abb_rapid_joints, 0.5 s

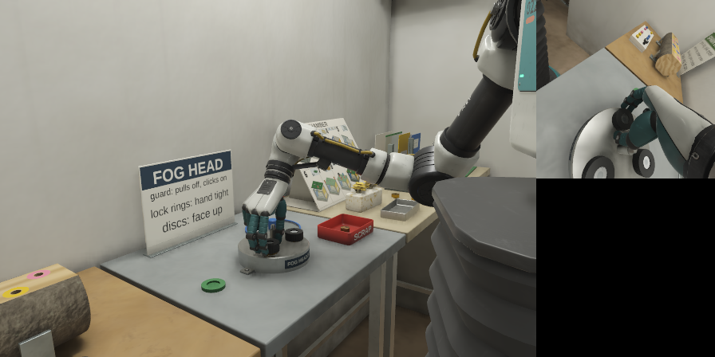R joints 14 32 98 66 -93 -59, 440 -304 916, 0 -1 -100, 35 94 -1, 46, tips 15 16 124, 24 77 125, 6 77 125, -10 41 64, -22 40 58. Torso joints 434. Camera 228 472 1234, 26 -94 -21, -97 -26 -3
MoveAbsJ [14.3,32.0,97.5,65.9,-92.5,-58.9], vmax, fine, tool0;
g_MoveTo 46.1;
Set_thumb [15.1,16.1,124.2];
Set_index [24.2,77.0,125.3];
Set_middle [5.8,77.4,125.4];
Set_ring [-9.8,40.6,63.5];
Set_little [-21.6,39.7,58.3];
Set_torso [434.0];

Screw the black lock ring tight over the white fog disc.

MoveAbsJ [18.1,30.5,93.2,67.4,-99.0,-67.7], vmax, fine, tool0;
Set_thumb [14.8,15.7,124.2];
Set_index [24.2,76.4,125.4];
Set_middle [5.7,76.8,125.4];
Set_ring [-9.8,40.6,65.9];
Set_little [-21.4,39.5,59.4];
